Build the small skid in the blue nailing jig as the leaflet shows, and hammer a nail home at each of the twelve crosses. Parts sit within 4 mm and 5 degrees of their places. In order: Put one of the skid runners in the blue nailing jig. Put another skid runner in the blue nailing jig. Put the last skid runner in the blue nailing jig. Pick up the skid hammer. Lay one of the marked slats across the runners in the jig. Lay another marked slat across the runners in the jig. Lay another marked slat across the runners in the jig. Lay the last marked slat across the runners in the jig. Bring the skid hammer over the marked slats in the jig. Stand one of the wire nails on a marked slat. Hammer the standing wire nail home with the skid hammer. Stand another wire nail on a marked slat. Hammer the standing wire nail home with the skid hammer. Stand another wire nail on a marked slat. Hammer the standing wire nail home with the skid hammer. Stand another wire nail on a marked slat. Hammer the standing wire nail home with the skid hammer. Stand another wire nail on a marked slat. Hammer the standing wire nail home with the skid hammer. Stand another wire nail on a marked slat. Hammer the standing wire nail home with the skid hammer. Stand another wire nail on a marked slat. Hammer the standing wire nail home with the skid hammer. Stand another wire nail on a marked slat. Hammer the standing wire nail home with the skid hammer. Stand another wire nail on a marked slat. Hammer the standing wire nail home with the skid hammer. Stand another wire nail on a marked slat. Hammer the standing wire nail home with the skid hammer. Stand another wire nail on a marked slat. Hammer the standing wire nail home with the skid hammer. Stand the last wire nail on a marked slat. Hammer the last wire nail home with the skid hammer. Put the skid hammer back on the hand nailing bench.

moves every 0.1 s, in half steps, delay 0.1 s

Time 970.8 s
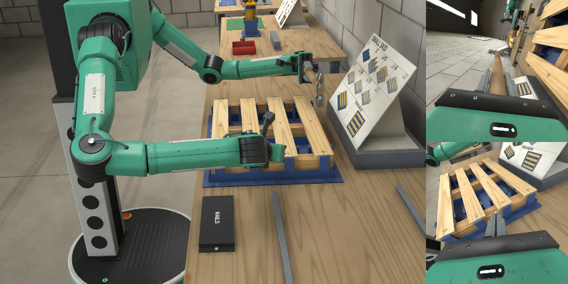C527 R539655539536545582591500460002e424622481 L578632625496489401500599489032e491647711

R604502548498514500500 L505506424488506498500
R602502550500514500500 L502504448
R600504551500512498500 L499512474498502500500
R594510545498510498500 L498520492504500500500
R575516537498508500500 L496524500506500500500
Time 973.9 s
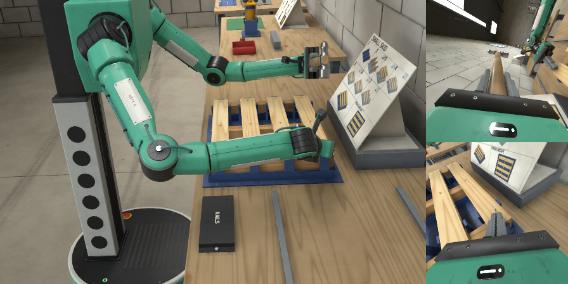C527 R577665555546549574585500448002e458637502 L579616613492467406496594467032e496644696

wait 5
L498496504
hold
hold
hold
R496496502502500498500
R496492502504500498500
R498492500506500496500
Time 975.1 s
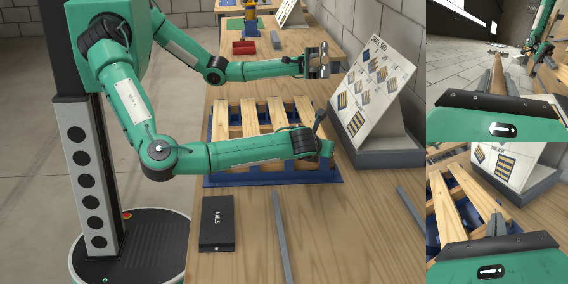C527 R577664555546548575585500448002e458637502 L579616613492467406496594467032e496644696

R498494500508500496500
R496496500508502496500
R496496502508502496500
R498496502506500494500
R498498502506500494500
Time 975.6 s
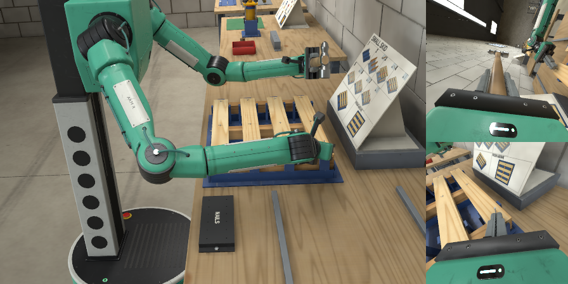C527 R576664555548541577585500447002e456639503 L579616613492467406496594467032e496644696

R498502502508500496500
R498504500506500496500
hold
R496500502500500500500
hold
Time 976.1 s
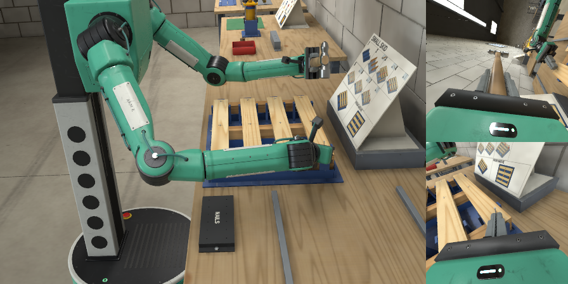C527 R577664555550535579585500447002e455642505 L579616613492467406496594467032e496644696

hold
R498500502
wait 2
L496496498
L498524488504500500500
L503652470546500496500
L505740466572498493500
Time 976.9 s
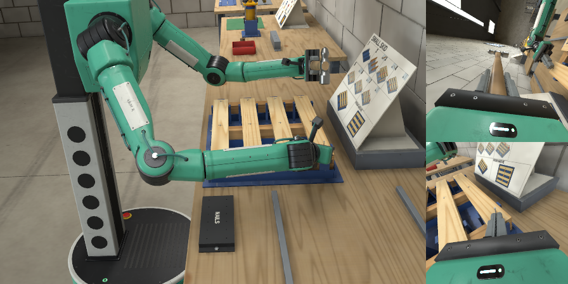C527 R576664555550535579585500447002e455642505 L579622610492474404497597474032e496644695

L498552500512498500500
L491298534432500506500e494510488
L489294536432502504500e498504488
L493414520464502501500e499502480
R500500502500500500500 Le499502484
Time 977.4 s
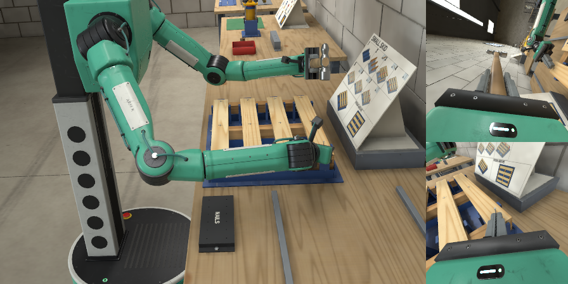C527 R576664555550535579585500447002e455642505 L578617612492469405497595469032e496643696

hold
R498498502
R498496500496500502500
R498492500494500502500
R498492500494500502500
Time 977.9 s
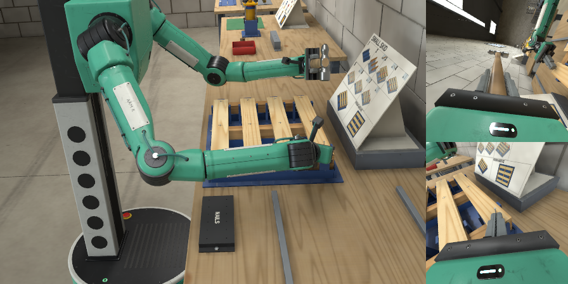C527 R577664555549537579585500447002e456642504 L579617612492468406496595468032e496644696

R496492502492500504500
R496494502492500504500
R498496500492500504500
R498498500492500504500
R498496500492500504500
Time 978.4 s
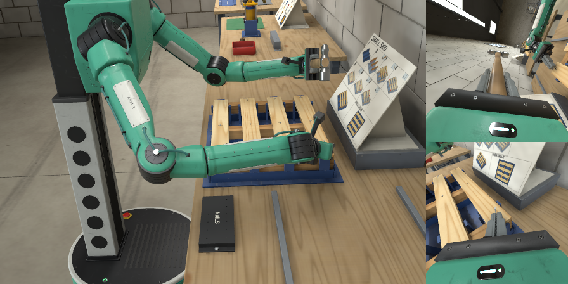C527 R576664555547544577585500447002e457639502 L579617612492468406496595469032e496644696

R496502500494500504500
R496506502496500502500
R498504502
R498502502498500500500
R498500502
hold
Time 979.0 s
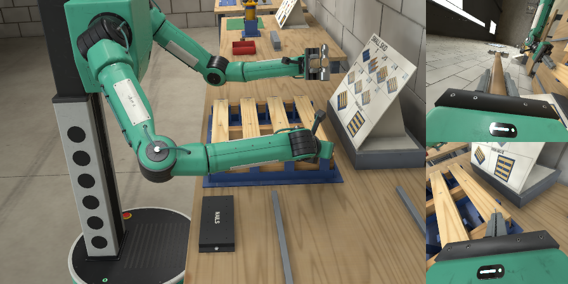C527 R576664554547547575585500447002e457637501 L579617612492468406496595469032e496644696

hold
L497490518490498500500
L497512526498498498500
L499640480540500495500
L502730438570500494500
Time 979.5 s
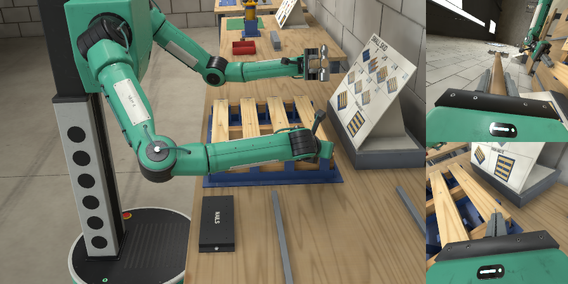C527 R576664554547548575585500447002e458637501 L579621615492472404498596472032e495645697

L497548472514500500500
L493296534434500504500e494506488
L490294546430500504500e494506488
L491418526464500503500e495504484
Le500502486
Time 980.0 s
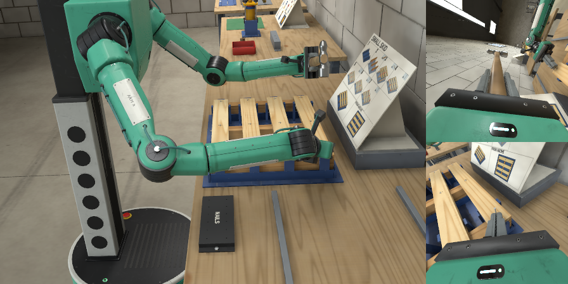C527 R576664555546548575585500447002e457637501 L578615613492467406497594467032e496644696

Le502498488
Le502498488
Le502498490
Le502498490
L498494502e504498490
R498498502500500500500 Le504498490
R498494502502500500500 Le502498490
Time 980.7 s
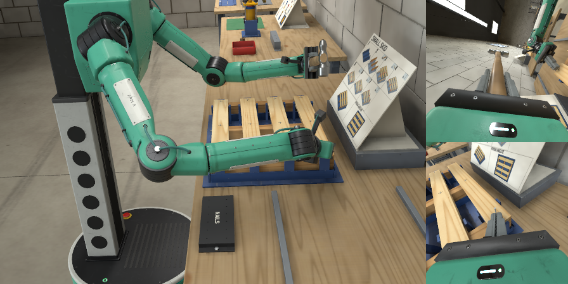C527 R576664554546548575585500447002e457637501 L578615613492466406497594466032e495644696

R498492502504500498500 Le502498490
R498492504506500496500 Le502498488
R498496504506500496500 Le502498488
R498498502506500496500 Le502498490
R500496502506500496500 Le502498490
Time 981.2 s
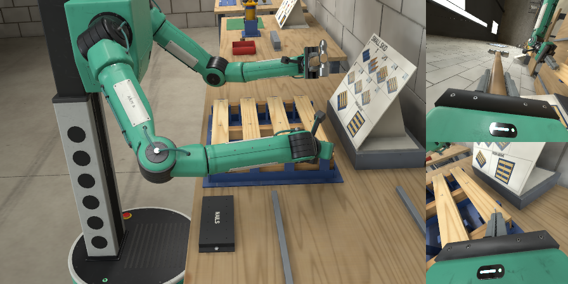C527 R576664555547544577585500447002e457638502 L578615613492466406497594466032e495644696

R500496504508500496500 Le502498490
R498498504506500496500 Le502498490
R498504504504500496500 Le502498490
R498502502504500496500 Le502498488
hold
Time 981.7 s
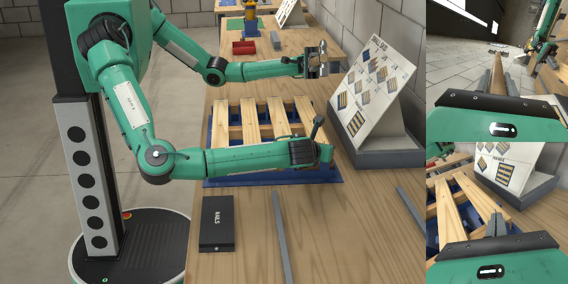C527 R577664555549538579585500447002e456641504 L578615613492466406497594466032e495645696

hold
hold
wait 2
L502500498496500500500
L508532490508500500500
L509658466548500496500
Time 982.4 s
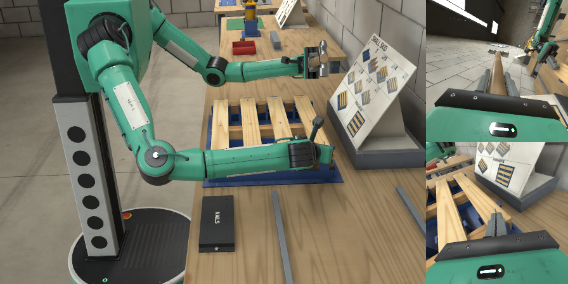C527 R577664555549536579585500447002e456642504 L579616613492466406497594467032e495644695

L505742460572498494500
L498550498510500500500
L493296538432500504500e494508492
L491296540436500504500e498504494
L493418522466500503500e500502486
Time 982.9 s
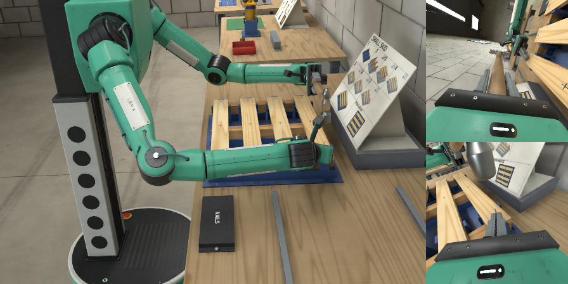C527 R577664555549536580585500448002e456642504 L580627610492480402498598480032e497643696

Le502500486
L500496500494500500500e504496488
Le504496488
Le502498490
Le502500490
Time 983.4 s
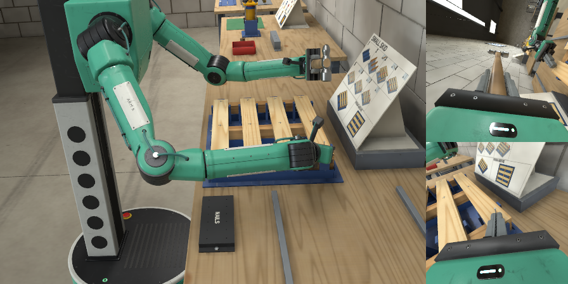C527 R577664555549536579585500448002e456642505 L580617612492468405497595468032e496643695

L494496500e500502490
L494520494502500498500e500500494
L497648472544500494500e508490502
L503738464572500494500e516480499
L500554498514500500500e502496498
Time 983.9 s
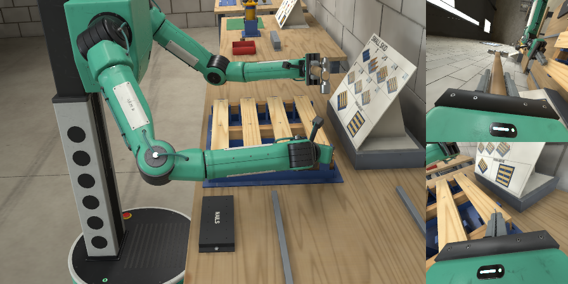C527 R577664555549536579585500447002e456642504 L579630609492482402499598482031e497643696

L493300538434500504500e490512486
L489296540434500504500e492510486
L493418520e495504482
L500492504e500502486
Le502498488
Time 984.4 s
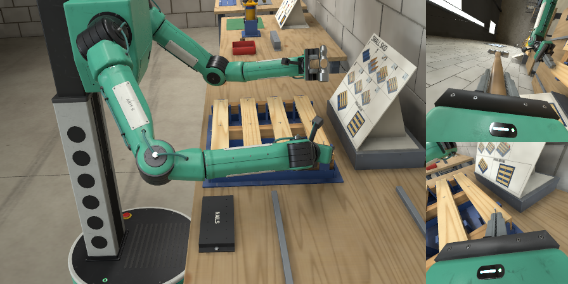C527 R576664555549536579585500447002e456642504 L579618612492469405498595469032e496644696

hold
hold
L498494498
L500520490502500500500
L505648470544500496500
L509740464572500494500
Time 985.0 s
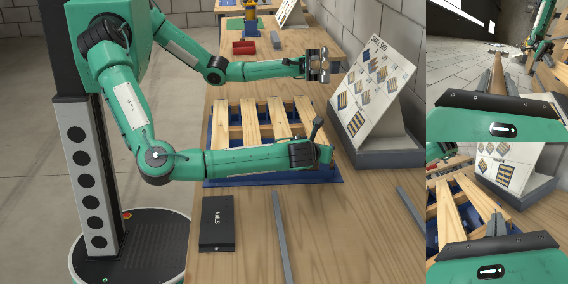C527 R577664555549536579585500448002e456642504 L579620611492471405498596471032e496643695

L500552498512500500500
L489294534432500506500e488512496
L487294538436500504500e492508498
L491418522466500501500e498502486
Le500502486
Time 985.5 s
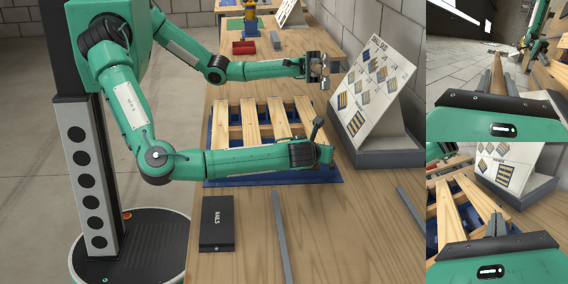C527 R577664555549536579585500447002e456642504 L579618611492471405498596471032e497643695

L502496502e502496490
Le502498490
hold
L496494500
L498492494
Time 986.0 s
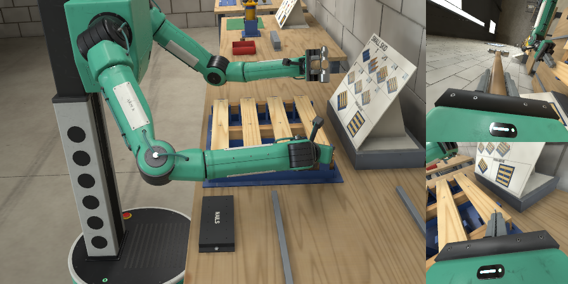C527 R577664555549536579585500448002e456642504 L579618612492469405498595469032e496644695

L502516486502500502500
L507648474544500496500
L507740476572500494500
L500552506512500500500
L491296530430500506500e492510490
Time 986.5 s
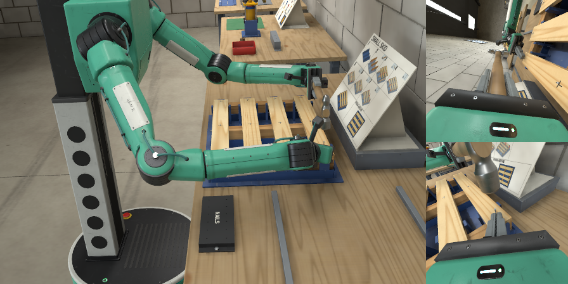C527 R577664555549536579585500447002e456642504 L581647606492500400500600501032e498641695

L489294530436500504500e494506494
L493412518e500500486
L498494506490500502500e500502486
hold
L496494500
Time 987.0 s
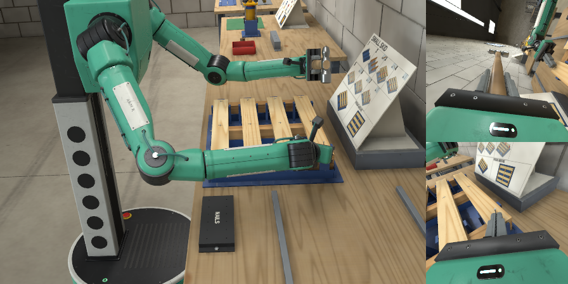C527 R577664555549536579585500448002e456642504 L580618611492469405497595469032e497643694

L492484494490500500500
L492502488496500500500
L499636478540500497500
L507736484572500494500
L502554512514500500500
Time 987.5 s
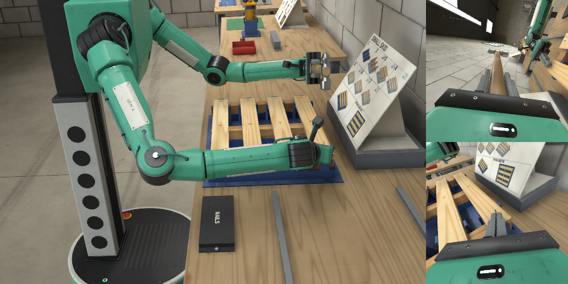C527 R577664555549536579585500447002e456642504 L580628607492479402499598479031e497643694

L493296536432500504500e492508490
L487292532430500504500e493508484
L491420518464502503500e495504480
Le497500484
Le500496488
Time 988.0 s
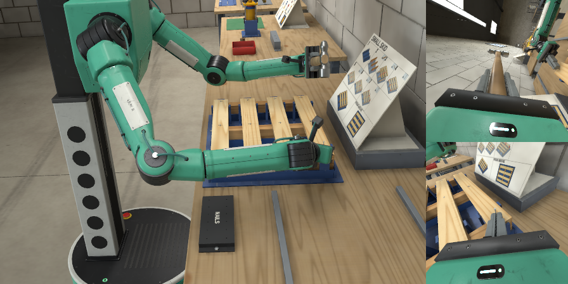C527 R576664555549536579585500447002e456642504 L579615612492467406497594467032e496644695

L498496502e498498490
Le500500490
Le500498490
Le500498488
L498498498496500502500
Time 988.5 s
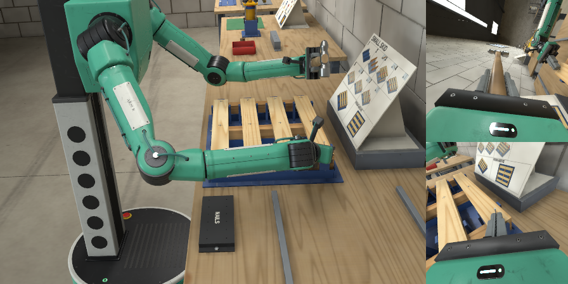C527 R577664555549536579585500447002e456642504 L579615612492466406497594466032e496643694

L502506490500500502500
L505590478526500499500
L509734468570498494500
L504674488548498496500
L495398516464500505500e496504496
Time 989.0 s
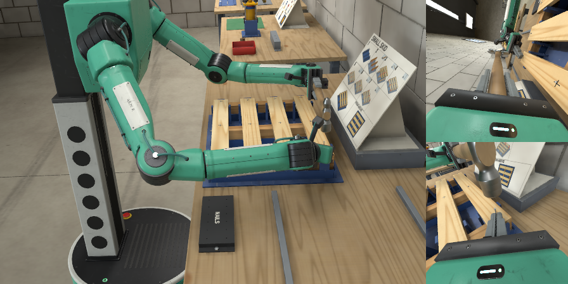C527 R577664555549536579585500447002e456642504 L581647606492500400499600500032e498641694

L489274526430502506500e494506490
L491350524448502502500e497500480
L496470510e497502482
Le500498488
hold
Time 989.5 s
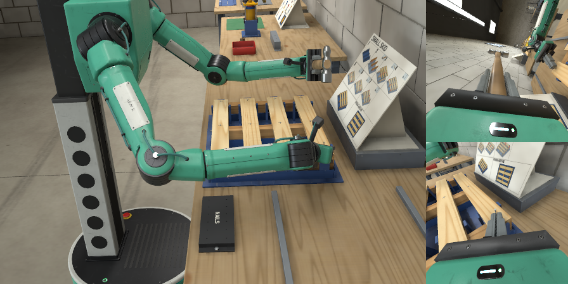C527 R577664555549536579585500448002e456642504 L580618610492469405496595469032e497642694

L494494504492500500500
L490490506492498498500
L494572492518498495500
L503724472566500492500
L505668482
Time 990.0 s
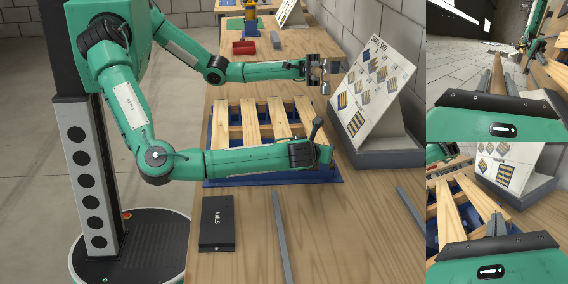C527 R577664555549536579585500447002e456642504 L580630609492482402499598482032e496643695

L495402516466500503500
L487268530424500507500e490512486
L487350528444502504500e496504486
Le498502486
hold
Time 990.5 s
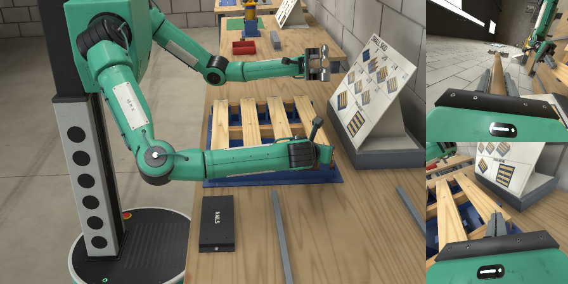C527 R577664555549536579585500447002e456642505 L579617611492468406497595468032e496644695

L498494500
hold
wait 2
L496494500
hold
hold
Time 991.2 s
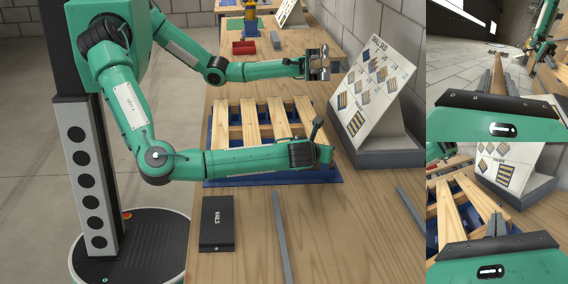C527 R577664555549536579585500448002e456642504 L579617611492468406497595468032e496644694

L498494504
hold
L496494502
L494522496504498498500
L501652476544498494500
L507740472572500494500
L500552498512500500500
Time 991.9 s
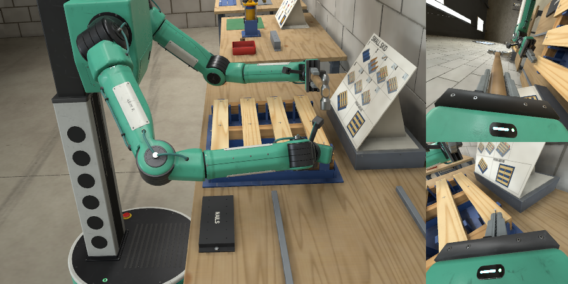C527 R577664555549536579585500447002e456642504 L579639607492491401500600491031e496643695

L489294528430500504500e490510488
L485294531434500504500e492508488
L491416518466500503500e497502482
Le500502486
Le504498490
